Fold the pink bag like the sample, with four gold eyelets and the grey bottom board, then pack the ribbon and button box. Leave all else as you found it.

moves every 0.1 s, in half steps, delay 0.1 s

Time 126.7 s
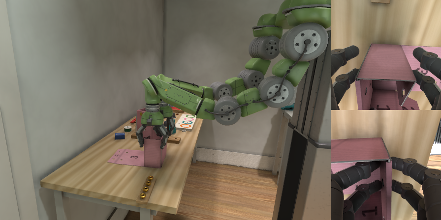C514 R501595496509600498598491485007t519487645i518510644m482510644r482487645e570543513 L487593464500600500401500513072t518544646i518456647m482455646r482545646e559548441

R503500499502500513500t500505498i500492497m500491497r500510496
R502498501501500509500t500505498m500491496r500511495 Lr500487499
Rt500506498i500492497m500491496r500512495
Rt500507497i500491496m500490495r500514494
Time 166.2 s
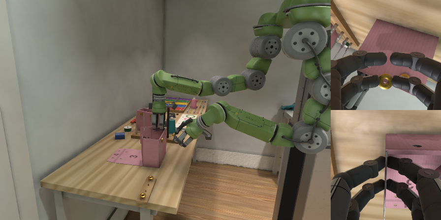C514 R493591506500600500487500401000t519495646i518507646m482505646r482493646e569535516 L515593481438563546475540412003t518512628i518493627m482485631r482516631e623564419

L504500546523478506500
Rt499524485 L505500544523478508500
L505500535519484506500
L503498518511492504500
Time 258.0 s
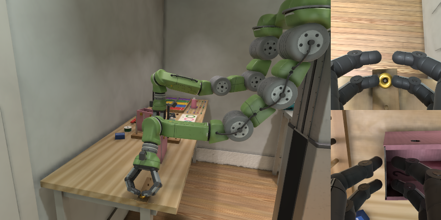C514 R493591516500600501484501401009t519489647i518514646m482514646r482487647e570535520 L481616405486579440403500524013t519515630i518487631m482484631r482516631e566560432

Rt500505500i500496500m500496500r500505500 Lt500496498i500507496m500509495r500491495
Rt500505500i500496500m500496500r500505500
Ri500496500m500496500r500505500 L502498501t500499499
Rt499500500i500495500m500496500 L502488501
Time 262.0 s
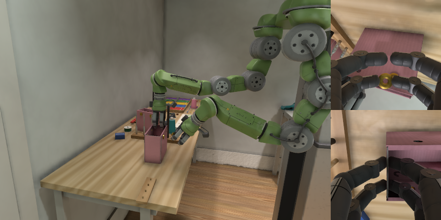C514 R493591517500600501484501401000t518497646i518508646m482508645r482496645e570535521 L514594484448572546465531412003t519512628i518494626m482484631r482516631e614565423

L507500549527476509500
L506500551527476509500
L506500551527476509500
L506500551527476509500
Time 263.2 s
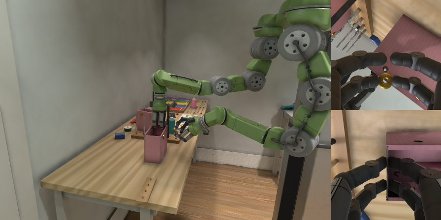C514 R493591517500600501484501401000t518497646i518508646m482508645r482496645e570535521 L516594503427550547487557419003t519512628i518493626m482484631r482516631e616567418

L473512517508508482500
L477512513507508485500
L480504510505504491500
L486502504
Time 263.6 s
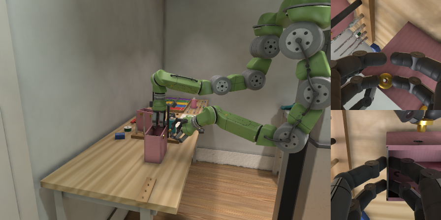C514 R493591517500600501484501401000t518497646i518508646m482508645r482496645e570534521 L511596506436555553490563423003t519512628i518493626m482484631r482516631e611566423

L493500502501500498500
hold
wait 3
L500500500
L498500499
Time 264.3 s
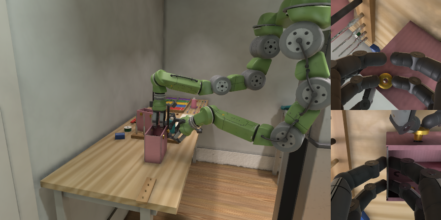C514 R493591517500600501484501401000t518497646i518508646m482508645r482496645e570534521 L509597507437555554491564423003t519512628i518493626m482484631r482516631e609566425

Rr499526484 L496500501498500499500
L496500501
L496498501499500497500
L496498501499500496500
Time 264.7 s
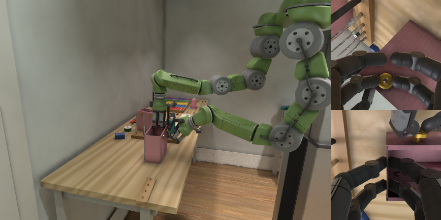C514 R493591517500600501484501401000t518497646i518508646m482508645r482496645e570534521 L508597507437556553491563423003t519512628i518493626m482484631r482516631e608566426

L497496501500500494500
L499496502499500489500
L499496502497500489500
L499496502497500491500
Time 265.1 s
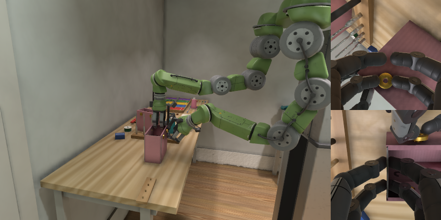C514 R493591517500600501484501401000t518497646i518508646m482508645r482496645e570534521 L507597507440560553494563423003t519512628i518493626m482485631r482516631e606566427

L499498502
L497498501501500498500
L497498501
L495498503
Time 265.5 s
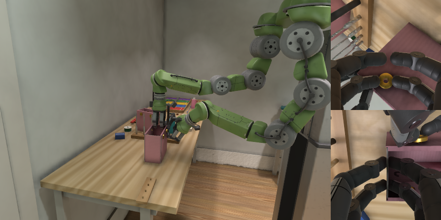C514 R493591517500600501484501401000t518497646i518508646m482508645r482496645e570534521 L507597507442563552497562422003t519512628i518493626m482485630r482516631e605565428

hold
hold
hold
Rt500515492i499476487m499479489r499521489
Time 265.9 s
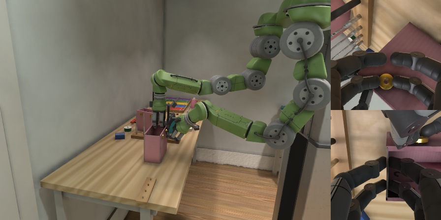C514 R493591517500600501483501401000t518497646i518508646m482508645r482496646e570534521 L506597507443563552497563422003t519512628i518493626m482485630r482517631e604565429

Rt500505498i500491497m500492497r500507497 Lt500503501i500496502m500504498r500494497
Rt500499500i500501500m500501500r500499500 Lt500508502i500489503m500496500r500502498
Rt500499500i500501500m500501500 Lt500511503i500484504m500491501r500507500
Rt500499500i500501500m500502500r500499500 Lm500490501r500508500
Rt500498500i500502500m500502500r500498500 Lm500490502
Rt500493500i500505500m500506500r500494500 Lm500493501r500503500
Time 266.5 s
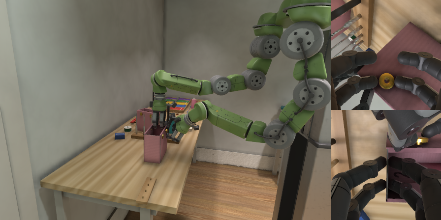C514 R493591517500600501484501401000t518494646i518511646m482510646r482493646e570535521 L506596508442563553497563422027t519522631i518479630m482480630r482522631e604565429

Rt500485499i500512500m500512500r500488500 Lm500495501
Rt500484500i500514500m500515501r500485500 Lm500499500
Ri500510500m500510500 Lm500502500
Ri500504500m500504500
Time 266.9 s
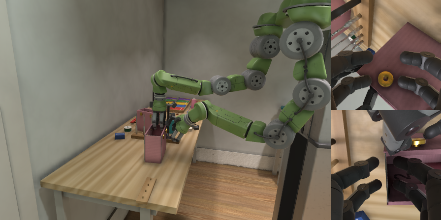C514 R493592517500600501484501401023t518481646i518520646m482520646r482483646e570535521 L506596508442563553497563422031t519524631i518477631m482473631r482524631e604565429

hold
R502496501 L503500499
R502478501 L512498496
R504458501 L521494492
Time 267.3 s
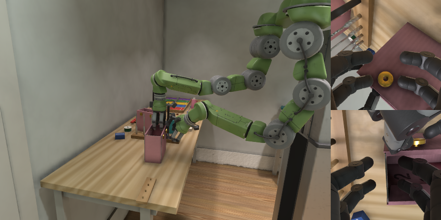C514 R493591517500600501484501401032t518476647i518524646m482524646r482477646e570535521 L506596508443563553497563422031t519524631i518477631m482475631r482524631e604565429

R507448504499498502500 L523490493497504501500
R513448513500496500500r500499500 L521490494497508501500
R525452533498488499500 L514488496494516504500
R537456552500480500500 L508488496491524508500
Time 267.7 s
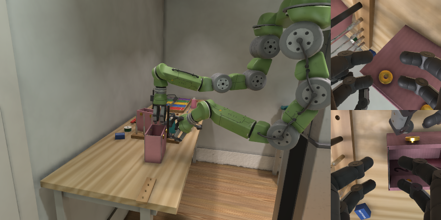C514 R494582518499600501485501401032t518476647i518524646m482524646r482477646e571531521 L510595506444563554495562422031t519524631i518477631m482476631r482524631e607565427

R550462552502480507500 L501482498489530509500
R560468541502484513500 L498480499488534511500
R570476523505490523500 L499478497488536511500
R579480509507492530500 L499480497488536511500
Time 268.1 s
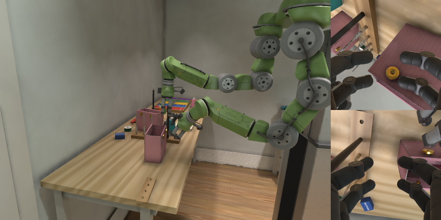C514 R503574528494600501498501400032t518476646i518524646m482524646r482476646e582533525 L511592506451564560474555420031t519524631i518477631m482476631r482524631e606565428

R583482502508494534500 L497480497488536511500
R583484502508496534500 L496480499488536511500
R577484515506494532500e616550498 L494480498487534508500e478494510
R568486529508490528500 L494482498487534508500
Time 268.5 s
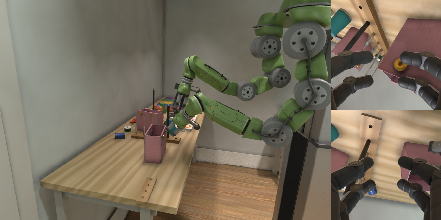C514 R519570529470595506501506400032t518476647i518524646m482524646r482476646e607543524 L510588506463566566450545426031t519524631i518477631m482476631r482524631e600564430

R555488537506490521500 L494482500487534508500
R541490535506490515500 L494482500488536511500
R523492520 L496484501488536511500
R509496505 L496486501486534510500
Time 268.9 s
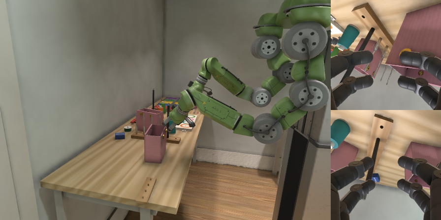C514 R530567536454588507507511401032t518476646i518524646m482524646r482476646e625550523 L509584506475569567429534438031t519524631i518477631m482476631r482524631e593562433

L494488500486534510500
L493490502488534511500
L492490504489534509500
L494492504489534509500
